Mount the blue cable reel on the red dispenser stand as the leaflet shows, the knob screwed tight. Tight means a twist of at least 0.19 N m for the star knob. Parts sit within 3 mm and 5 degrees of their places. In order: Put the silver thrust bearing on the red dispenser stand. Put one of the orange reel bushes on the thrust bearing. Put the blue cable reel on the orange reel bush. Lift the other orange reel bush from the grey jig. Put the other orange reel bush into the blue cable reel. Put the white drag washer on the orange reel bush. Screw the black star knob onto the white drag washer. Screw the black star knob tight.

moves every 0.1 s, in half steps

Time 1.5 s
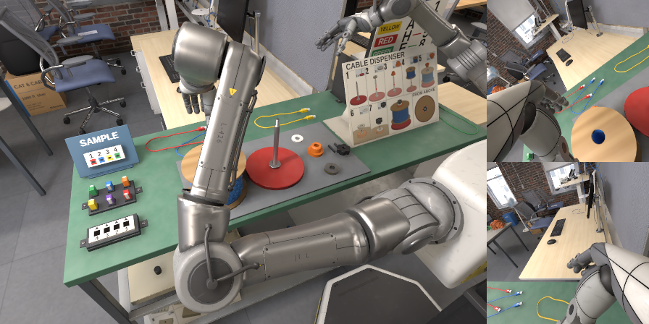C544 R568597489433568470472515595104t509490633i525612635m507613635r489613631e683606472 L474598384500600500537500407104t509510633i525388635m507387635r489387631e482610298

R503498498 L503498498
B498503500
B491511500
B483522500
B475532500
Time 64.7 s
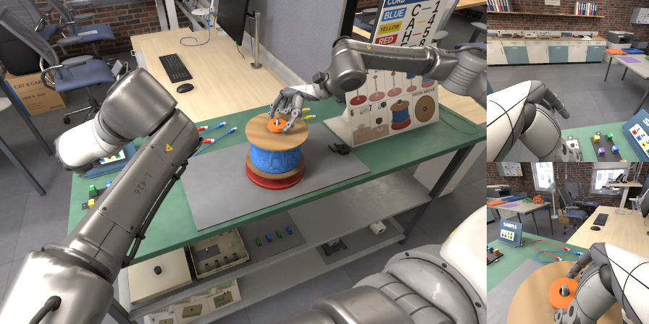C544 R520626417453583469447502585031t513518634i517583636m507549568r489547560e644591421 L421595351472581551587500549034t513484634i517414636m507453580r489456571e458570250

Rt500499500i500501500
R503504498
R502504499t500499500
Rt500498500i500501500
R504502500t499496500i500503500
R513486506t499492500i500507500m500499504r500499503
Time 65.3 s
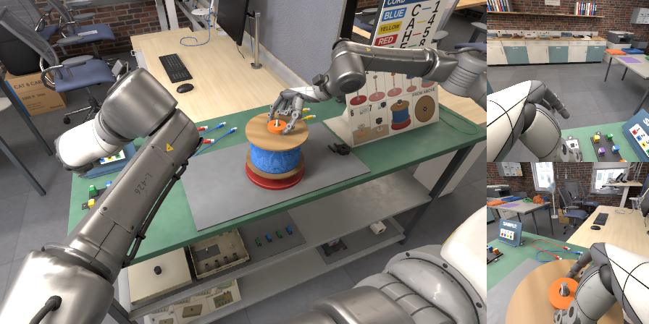C544 R521626417453582468447502585034t513517634i517586636m507549568r489547560e645591422 L421595351472581551587500549034t513484634i517414636m507453580r489456571e458570250

R522468512t498488500i499511499m500498507r500499505
R526456515t498492500i499507499m500498508r500499507
R524458511t499497500i499503500m500499507r500499506
R515474505t500501500i500499500m500500505r500499505
R506490501m500501504r500498504
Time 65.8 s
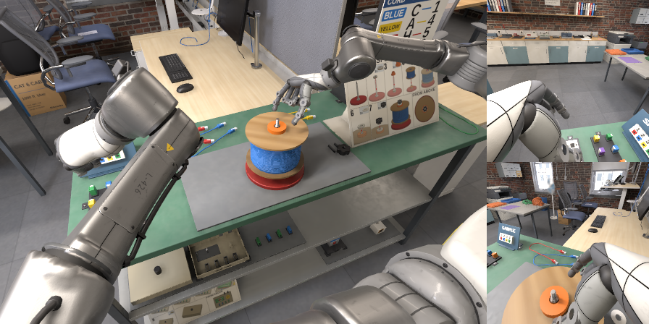C544 R525618420453583469447502585047t512507634i516594635m507547578r489544569e649587421 L421595351472581551587500549034t513484634i517414636m507453580r489456571e458570250

Ri500499500
hold
Rr500500501
hold
R504498500
R504500500
hold
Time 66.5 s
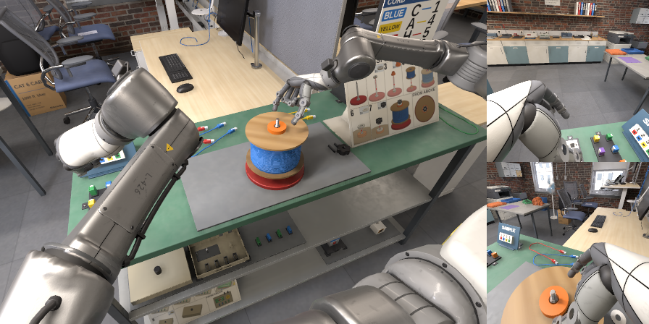C544 R525618421453583469447502585046t512508634i516594635m507547580r489543571e649587421 L421595351472581551587500549034t513484634i517414636m507453580r489456571e458570250

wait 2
Ri500501500
Rt499496501i500506501
Rt498489501i500512501
Rt497486500i500514500
Rt498487498i500511498
hold
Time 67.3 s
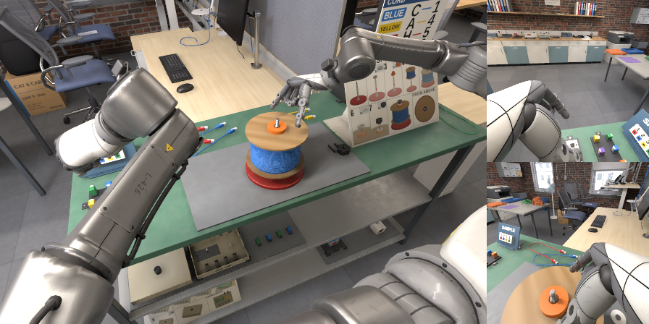C544 R525618421453583469447502585069t509493634i516609635m507547580r489543571e649588421 L421595351472581551587500549034t513484634i517414636m507453580r489456571e458570250

Ri500504499
hold
Rt500499500
R504496500502498499500t500505501i500499500
R511482507504496495500t501509501i500495501
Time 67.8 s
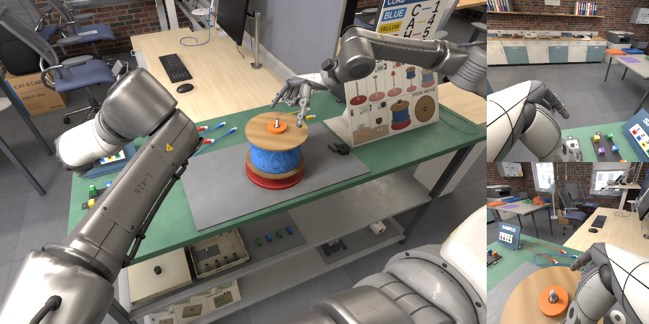C544 R526618421454583469446502584070t509492633i516611635m507547580r489543571e649587421 L421595351472581551587500549034t513484634i517414636m507453580r489456571e458570250

R522466517510494489500t502511501i500492501
R535452530517488482500t502511500i500490500
R544448541524484478500t502510498i500490500
R549470552526482474500t502511495i500490498
R546502559525482472500t502509494i500490495
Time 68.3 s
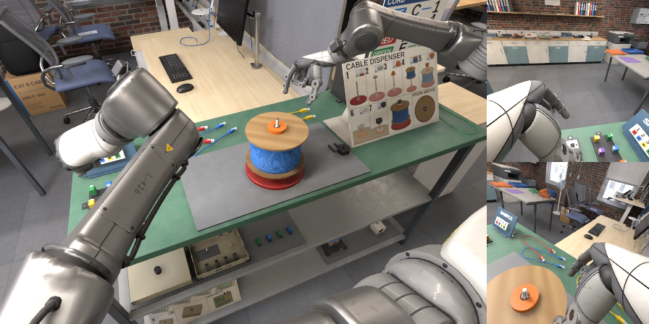C544 R536610431474595480436498577044t512511631i516594634m507547580r489543571e651579420 L421595351472581551587500549034t513484634i517414636m507453580r489456571e458570250

R537546559523484476500t501505495
R528582556519486481500t501504496i500495495
R521608548515490486500i500498498
R515614543511492488500t500504500i500496500m500500499r500500499
R513618539511492488500t500499500i500500499m499500500r500501500
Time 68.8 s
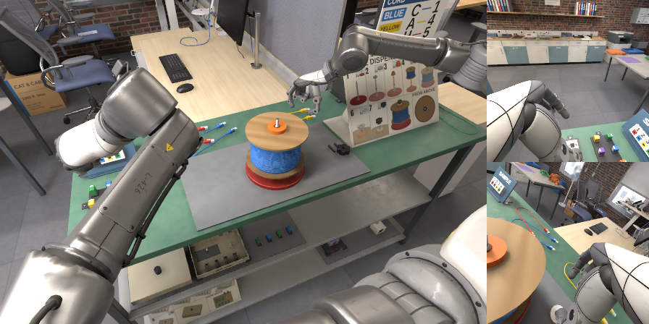C544 R542634446491599492428499569034t514517626i516586629m507547580r489543571e652587421 L421595351472581551587500549034t513484634i517414636m507453580r489456571e458570250

R512616538513492490500t499500501i500499499r500501500
R511612536512494493500t500504500i501495499m500500499r500500499
R511606536509496492500t500499499i500500499m500500501r500499500
R508584528507496493500t500501500i500499500m501500500
R507558519507496496500t500503499i500497499m500500499r500500499
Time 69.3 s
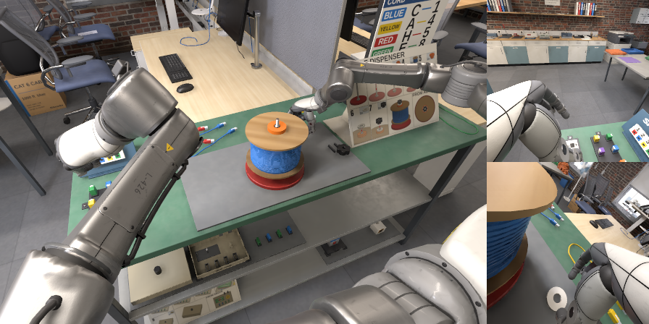C544 R545659454499600499424500565033t514517626i517585628m507547580r489543571e650600422 L421595351472581551587500549034t513484634i517414636m507453580r489456571e458571250

R504528510t500499500i500501500m500499500r500500501
R503510501t500502499i500498499m500500499r500500499
Rt500497499i500503499m500500501r500500501
hold
hold
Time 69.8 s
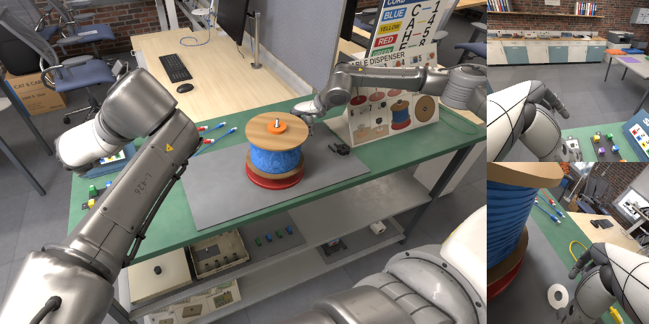C544 R545663456499600501424499565034t514516625i517585627m507547580r489543571e649602422 L421595351472581551587500549034t513484634i517414636m507453580r489456571e458571250

hold
hold
R502496499
hold
R502498499
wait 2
R499516498
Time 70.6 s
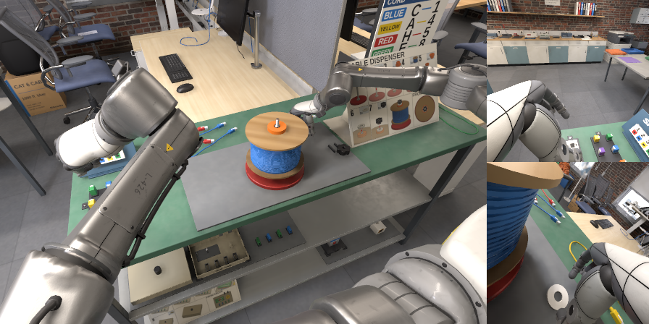C544 R545663456499600501424499565034t514516625i517586627m507547580r489543571e649602422 L421595351472581551587500549034t513484634i517414636m507453580r489456571e458570250

R497532499t500501499i499499498
R499536498t500503500i500497500r500500499
R500528500t501501499i500499499r500500501
R501514497t501504498i501496498r500500501
R503504498r500500501
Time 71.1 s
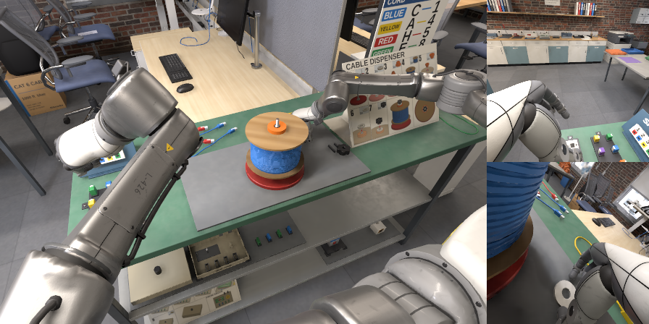C544 R544670456499600501424499565029t514519623i517582624m507547580r489543572e648605422 L421595351472581551587500549034t513484634i517414636m507453580r489456571e458570250

Ri500496499
Ri500496500
Rt500502500i500495500
Ri500495500
Rt501502500i501495500
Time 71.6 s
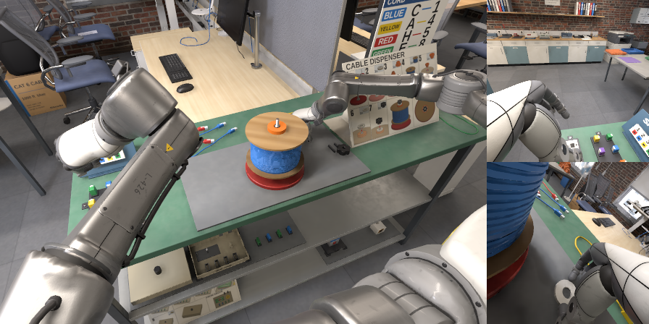C544 R544670456499600501424499565024t515522622i517577624m507547580r489543572e648606422 L421595351472581551587500549034t513484634i517414636m507453580r489456571e458570250

Rt501504500i501495500
Rt500501500i500499500
Rt500502499i500497499m500500499r500500499
Rt500504499i500495498m500500496r500500497
R502498499i501495498
R502484499t500505499i501494498m500500497r500500497
R502470496t500505499i501495499m500500497r500500497
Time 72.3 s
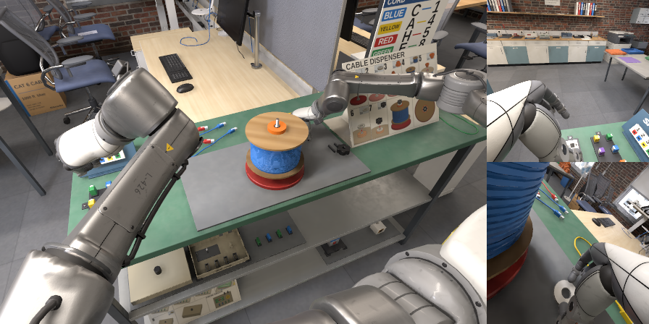C544 R544669456499600501424499565021t515523622i517574623m507547576r489543568e648605422 L421595351472581551587500549034t513484634i517414636m507453580r489456571e458570250

R502462496t500505499m500500497r500500497
R501460497t500505499m500500497r500500497
R501448497500502500500t500505499m500500497r500501497
R502434496t500504499i500497499m500500497
R500408493500502500500t500503500m500500499
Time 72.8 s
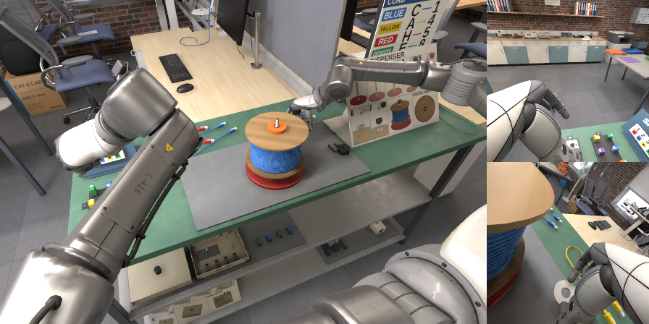C544 R544655455500600501425499566021t515524622i517575623m507547571r489544564e649598422 L421595351472581551587500549034t513484634i517414636m507453580r489456571e458570250

R498388489497502499500m500500501
R495376484499504498500m500500502r500500501
R492378476500508500500
R484386458500512500500t500504499
R476398439500518500500i500496499
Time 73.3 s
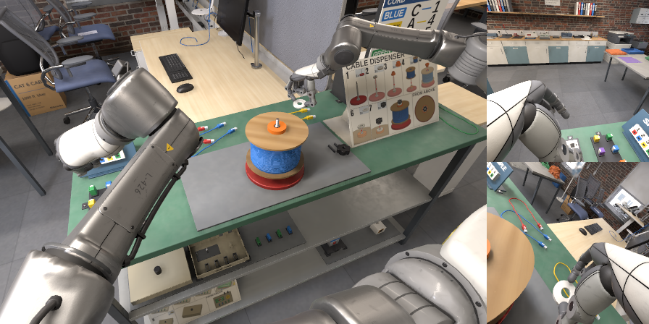C544 R541625448499600500430499571021t515524622i517575623m507547573r489544565e646582420 L421595351472581551587500549034t513484634i517414636m507453580r489456571e458570250

R465424418500526500500t501505499i501495499m500500499r500501499
R458448402499530498500m500500498r500501498
R454470399499530498500
R458484410500528500500m500501498r500500498
R470492429500522500500
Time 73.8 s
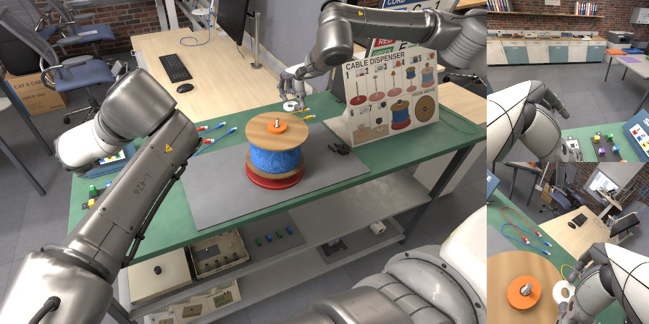C544 R529615425499600500450499587021t515524622i518575624m507548570r489545563e631567415 L421595351472581551587500549034t513484634i517414636m507453580r489456571e458570250

R481494451502516499500
R493496474
R501496490499502498500
Rt500503499i500497499m500499501r500500501
Rm500499502r500500502
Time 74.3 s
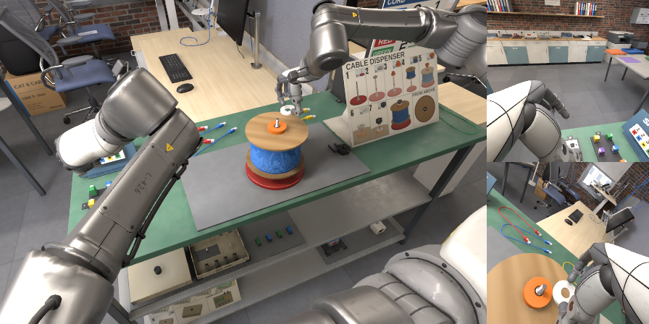C544 R527615421500600500454500589021t515524622i517575624m507548571r489545562e626564412 L421595351472581551587500549034t513484634i517414636m507453580r489456571e458570250

R499500498
R486502490m500500502r500500502
R473504484
R468506482501500502500
R471510483
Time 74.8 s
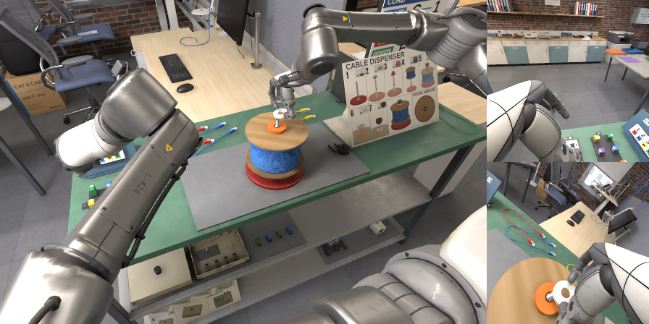C544 R521616418500600500454500589021t515524622i517575624m507548573r489545565e620565411 L421595351472581551587500549034t513484634i517414636m507453580r489456571e458570250

R484516489
R497522495
R504526500
R504526500
R503526498
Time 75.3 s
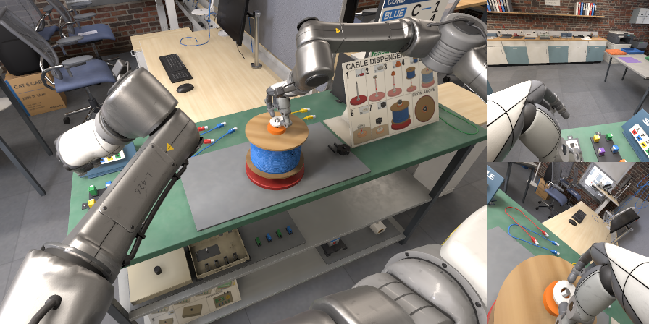C544 R520623417500600500454499589021t515524622i517575624m507548573r489545565e618568411 L421595351472581551587500549034t513484634i517414636m507453580r489456571e458570250

R501522497
R502514499t500501500i500499500
Rt500499500i500501500
hold
R503500498t500499500i500502500
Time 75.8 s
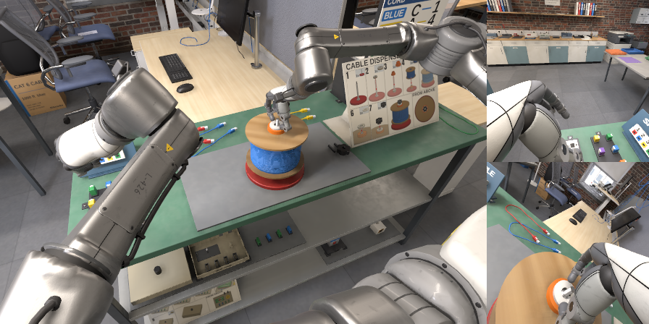C544 R520625417500600500454499589022t515523622i517575624m507548573r489545565e618569411 L421595351472581551587500549034t513484634i517414636m507453580r489456571e458570250

Rt499497500i499505500m500500502r500499502
R503496498t499494502i499507500m500500504r500499504
R503476498t498491506i499510504m500499505r500499505
R503456498i499508505m500500505r500499504
R503448498t499496503i500505504m500500503
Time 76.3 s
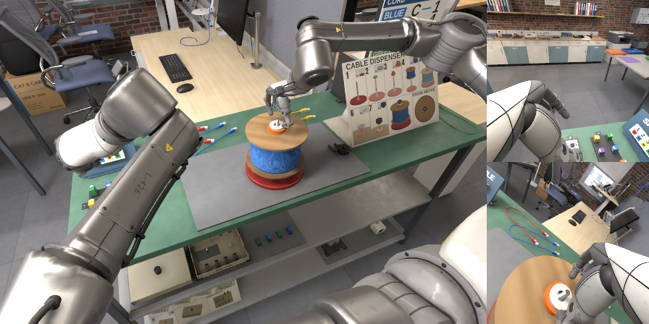C544 R519620417499600500454499589037t513514628i516587628m507547579r489544570e618567411 L421595351472581551587500549034t513484634i517414636m507453580r489456571e458570250

R503454498t499498500m500500502
R503472501t500500499r500500501
R503488501
hold
hold
hold
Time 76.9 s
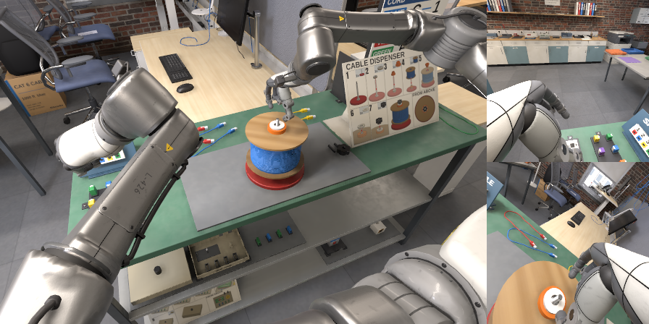C544 R520615417500600500454499589037t513514627i516588629m507547580r489543571e618565410 L421595351472581551587500549034t513484634i517414636m507453580r489456571e458570250

Rt500498502i500503502
Rt498491506i499511506
Rt497483507i500519506
Rt496480504i500516504
Rt498487501i501512500
hold
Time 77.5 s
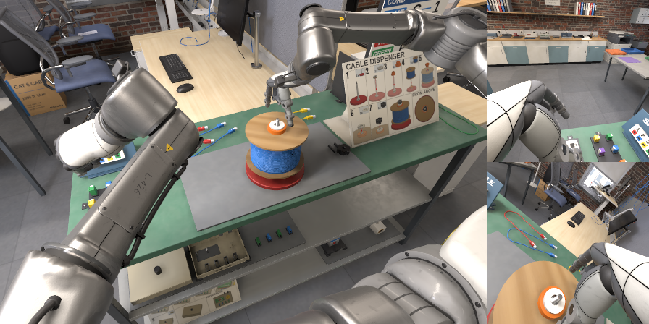C544 R520615417500600500454499589069t509492634i516609635m507547580r489543571e618564410 L421595351472581551587500549034t513484634i517414636m507453580r489456571e458570250

Rt500498499
hold
R506498499t500502500i500499500
R522498498501510502500t501506501i500495501
R543500497499522503500t501509501i500492501
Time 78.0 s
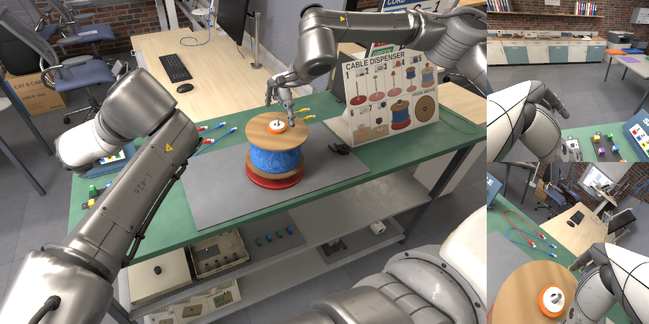C544 R521615417499600501457499590069t509493633i516609635m507547580r489543571e619564410 L421595351472581551587500549034t513484634i517414636m507453580r489456571e458570250

R567502498500534504500t502511500i500490500
R587506500500546504500t502511500i500490500
R602516505500556504500t502510500i500490500
R609526508500560504500t502510500i500490500
R608542515500562504500t501505500i500489500
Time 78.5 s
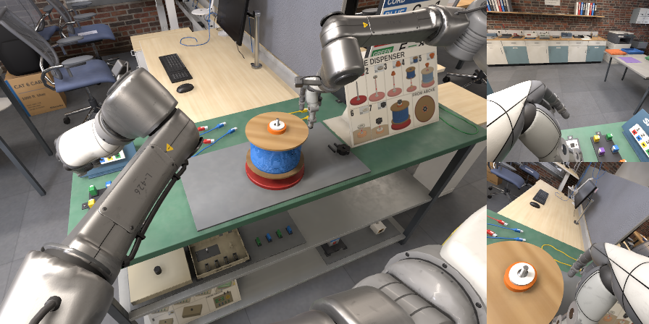C544 R543619418494600503497497600044t512510634i516593636m507547580r489543571e631561412 L421595351472581551587500549034t513484634i517414636m507453580r489456571e458570250

R607554521500564504500t501504500i500495500e537514515
R602570528500562504500t501504500i500496500e531508509
R596580532500560504500e529520513
R587590538500558504500t500499500e526542519
R579596540499554503500t500503500i500495500m500500499r500500498e521544518
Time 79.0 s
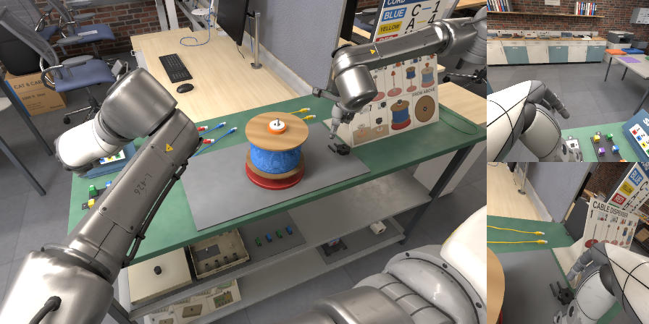C544 R568637425490599508549498587035t513515634i516586635m507547580r489543571e641566416 L421595351472581551587500549034t513484634i517414636m507453580r489456571e458570250

R569594539499548503500t500498500i500499500m500500501r501500500e513534513
R560582536499540503500t500502500i500501500r500500501e512536511
R545560526501530502500i500502500m500500501r500500501
R531542516501520502500
R517520508501510502500
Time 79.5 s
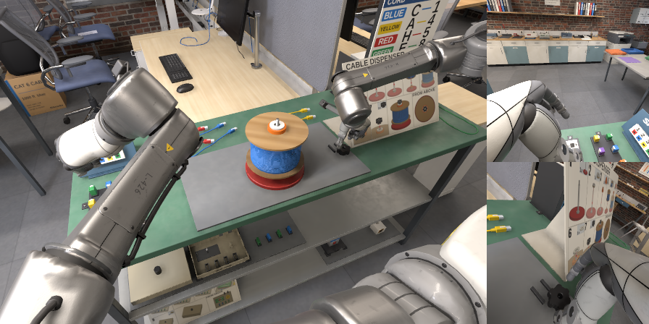C544 R581657433490599511575500567034t513516634i516585635m507547581r489543571e645575419 L421595351472581551587500549034t513484634i517414636m507453580r489456571e458571250

hold
hold
hold
R503514501500498500500
R504530502499496498500t500501500i500498500
R504534502t501504500i500496500
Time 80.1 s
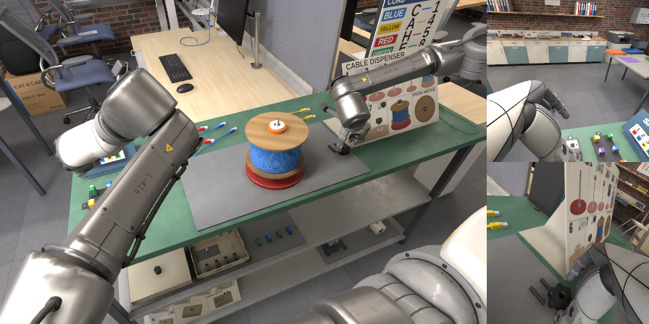C544 R582661434491599510575500567033t513516634i516585635m507547581r489543571e645578419 L421595351472581551587500549034t513484634i517414636m507453580r489456571e458571250

R503528501t500504500i500496500m500500499
R502516499t500500501i500499500
Rt500502500i500497500
Rt501503500i500495500
Rt501505500
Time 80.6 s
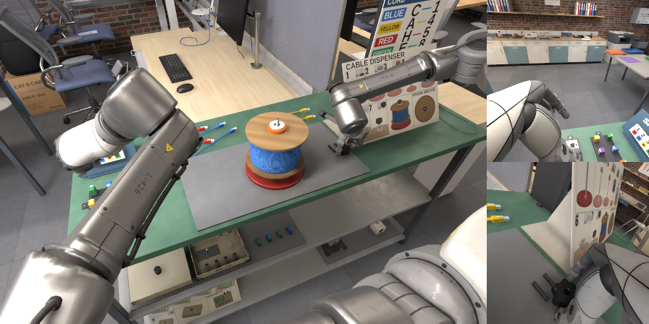C544 R582665434491599510574500567027t514520634i516580635m507547580r489543571e644580420 L421595351472581551587500549034t513484634i517414636m507453580r489456571e458571250

Rt501505500i500495500
Rt501504500i500495500m500500501
Rt501504500i500495500
Rt500504499i500496499
Rt501512497i501488497m500500497r500500498
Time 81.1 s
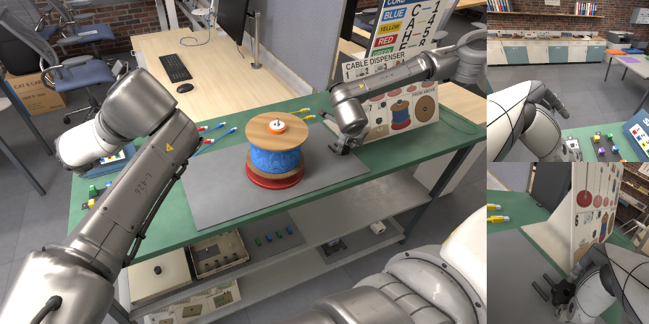C544 R582665434491599510574500567021t514524634i516576636m507547580r489543571e644580420 L421595351472581551587500549034t513484634i517414636m507453580r489456571e458571250

Rt501520495i502481494r500500497
Rt502521494i503479494m500500496r500500497
R502494499t502521495i503479494m500500497r500500497
R502470499t502521494m500500497r500500497
R498444497501496502500t501521495m500500497r500500497
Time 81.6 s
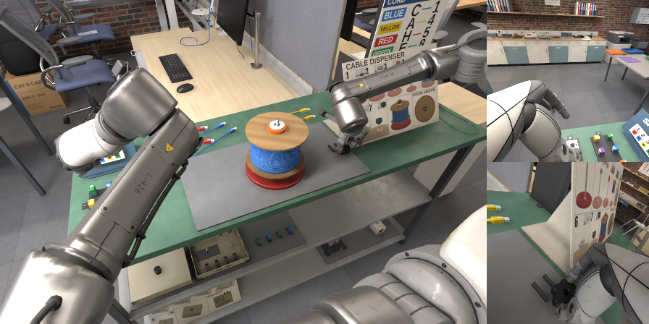C544 R581663434491599510574500567018t514526634i517574635m507547575r489544567e644579420 L421595351472581551587500549034t513484634i517414636m507453580r489456571e458571250

R481426493500486500500t501521494m500500497r500500497
R463418486500474500500t501521494m500500497r500501497
R443408481500464500500t501521494m500500497r500501497
R432398478500456500500t501521495m500500497r500501497
R427394477500452500500t501521495m500501497r500501498
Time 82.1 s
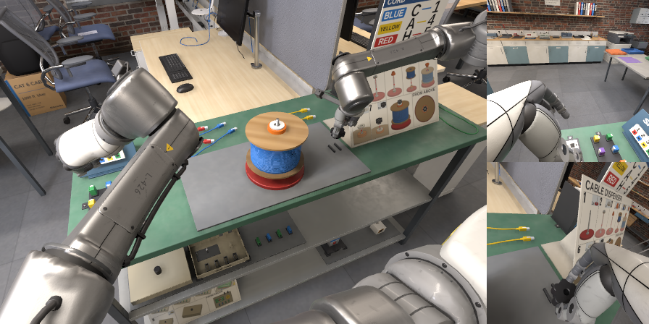C544 R572643432489599508559500581018t515526634i517574635m507547571r489545563e643566416 L421595351472581551587500549034t513484634i517414636m507453580r489456571e458571250

R424396477501450502500t501521495r500501498
R418404474501446502500t501521494m500501498r500501499
R410412473500442500500t501521494m500501499r500501499
R405426472498438501500t501521494
R405442472499438503500t501521494
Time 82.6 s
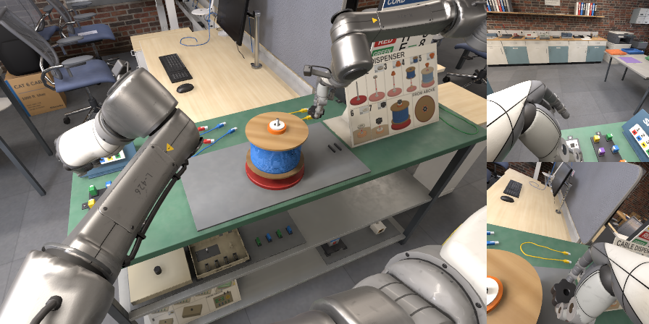C544 R547617424488599501508500600019t515526634i517574635m507548568r489546560e636556411 L421595351472581551587500549034t513484634i517414636m507453580r489456571e458570250

R414456476500442504500t501521494
R425468478499450503500t501521495
R444478483499462503500t501521495
R462486488499474503500t501521495
R482494494t501521494
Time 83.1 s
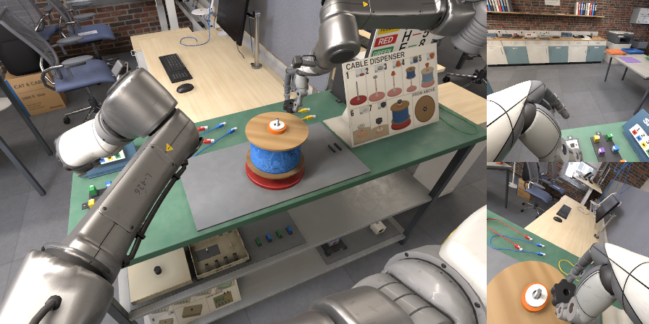C544 R528609420488599496468500595019t515526634i517574635m507548568r489546560e630557410 L421595351472581551587500549034t513484634i517414636m507453580r489456571e458570250

R498498497499496503500t501521494
Rt501521494
R504498500501500502500t501521494
Rt501521494
R499500498t501521494
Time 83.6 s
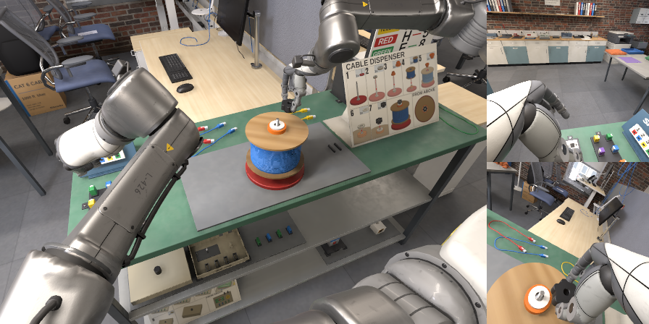C544 R528609419487599496467500594019t515526634i517574635m507548568r489546560e630557410 L421595351472581551587500549034t513484634i517414636m507453580r489456571e458570250

R483504492t501521494
R468508487501500502500t501521494
R464514487t501521494
R472518489t501521494
R487522494t501521494
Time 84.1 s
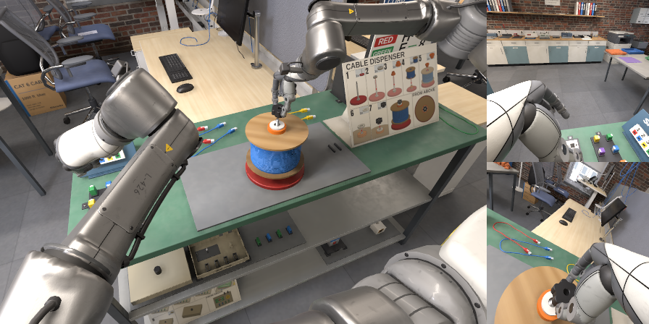C544 R520612417487599496467499594019t515526634i517574635m507548568r489546560e623559409 L421595351472581551587500549034t513484634i517414636m507453580r489456571e458570250

R499522498t501521494
R503524498501500502500t501521494
R503524498501504502500t501521494
R502514499501516502500t501521494
R502504499500530500500t501521494
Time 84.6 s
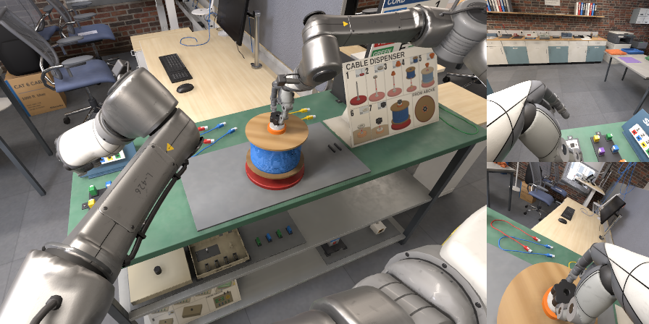C544 R520618417486599497471499596019t514525634i517574635m507548568r489546560e621561409 L421595351472581551587500549034t513484634i517414636m507453580r489456571e458570250

R502502499500548500500t501521494
R502502499500562500500t501521494
R502502496500558500500t501521495
R502500496502544499500t501521495
R502500499502524499500t501521495
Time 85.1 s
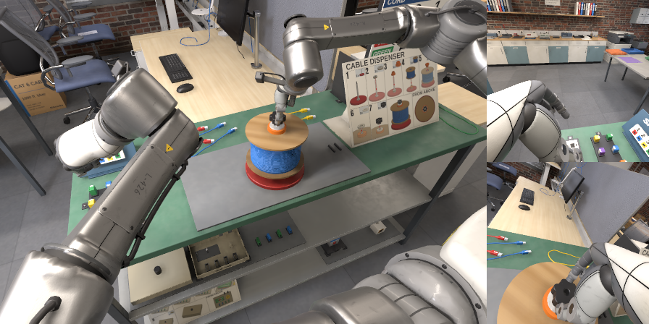C544 R520618417485599503515499599019t514526634i517574635m507548568r489546560e609558403 L421595351472581551587500549034t513484634i517414636m507453580r489456571e458570250

Rt501521494
Rt501521495
Rt501521494
R502502499t500516496i502485496
R502500492t500505499i501495499
R503498486t500499500i500501500
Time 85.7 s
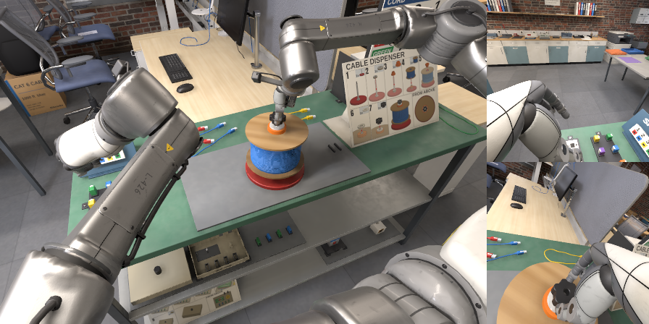C544 R520618417486599504519499598019t515526634i517574635m507548568r489546560e608558402 L421595351472581551587500549034t513484634i517414636m507453580r489456571e458570250

R505498485
R508498486t500497500
R516498483498498501500i500497499
R522498479498496501500t499496500i500497499
R529500470497494499500t499494500i500499499m500499504r500499503
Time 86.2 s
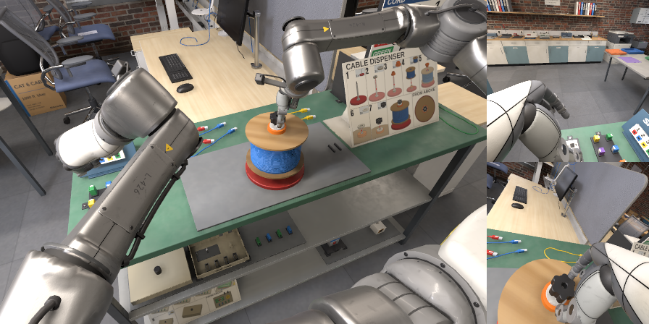C544 R522618414485599504517499598026t514523633i516584635m507548568r489546560e610557402 L421595351472581551587500549034t513484634i517414636m507453580r489456571e458571250

R526498463499494498500i500499500m500499506r500498506
R514498454500492500500m500500506r500497507
R498498452500490500500t500499501i501497500m500500507r500498507
R478498462499490498500i501495500m500500506r500499505
R463498474499490498500i502494500m500499505
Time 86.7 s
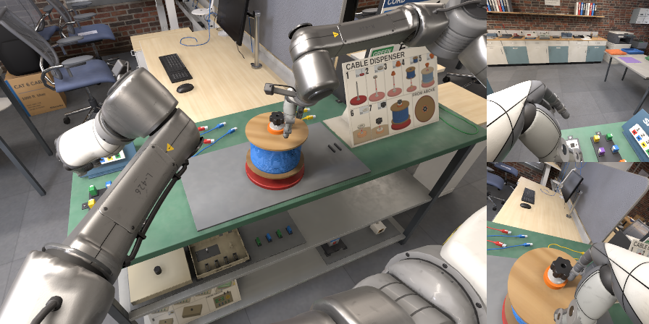C544 R524618405485599503511498599033t513518634i514587635m507548576r489543569e610555401 L421595351472581551587500549034t513484634i517414636m507453580r489456571e458570250

R453500496498490501500i503495500m500500502r500500502
R454502517498490501500i502500500m500500501
R472502534500490500500
R494500544500490500500i500505501m500500501 L506496501498500501500
R519498545499490503500i500507501
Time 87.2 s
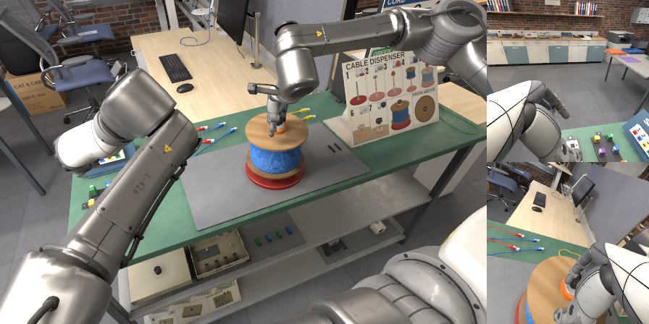C544 R514618408486599501502499600027t513518634i518577635m507547580r489543571e605558400 L421595351472581551587500549034t513484634i517414636m507453580r489456571e459570250

R539498540499490503500t500499500i499509501
R555498525500492500500i498511501
R567500506500494500500i497507500
R558498480500492500500
R539498464500492500500i497496499
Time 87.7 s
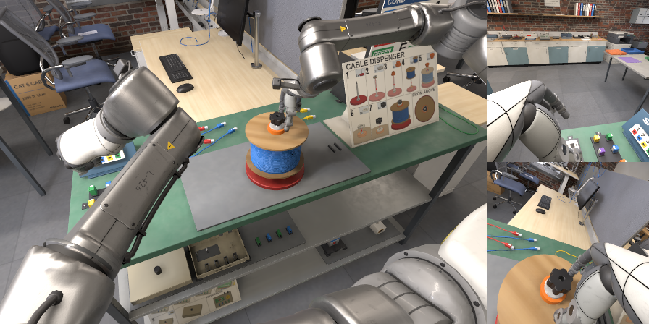C544 R525618412485599500494499600035t513518634i518591636m507547580r489543571e619557406 L422595352472582550587500549034t513484634i517414636m507453580r489456571e459570251

R512498455499492498500i497495499
R491500456499492498500i498493499
R472500466499492498500i500492500
R457498477500490500500i502491500
R447500498500486500500i502495500
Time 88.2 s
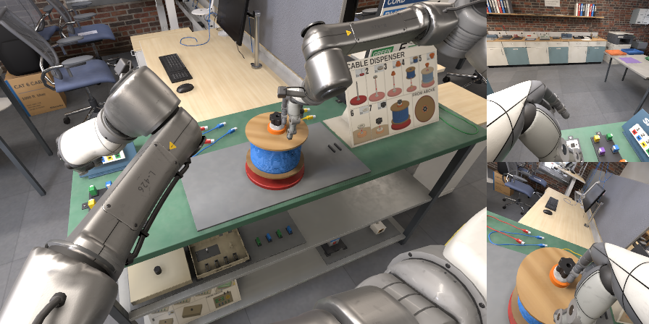C544 R523618403485599500487499599029t513517634i515579635m507547580r489543571e615556404 L422594351471581550587501549034t513484634i517414636m507453580r489456571e459570251

R453502520500488500500 L497502499
R476502541498490501500i501504501
R502500548498490501500i500506501
R526498545499490503500i499507501
R545500538501492502500i498510501
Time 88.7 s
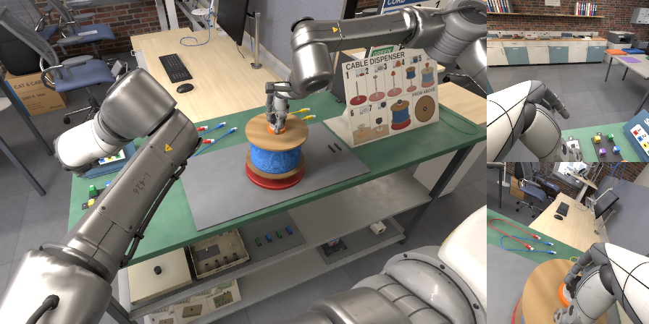C544 R516618410486599497477499597028t513518634i520578635m507547580r489543571e615559406 L421595351472582550587500549034t513484634i517414636m507453580r489456571e459570250

R561500526500494500500i496509500
R566500504500494500500i496501499
R553498479500492500500i497496499
R531498462499492498500i499495500
R503498456499492498500i500493500
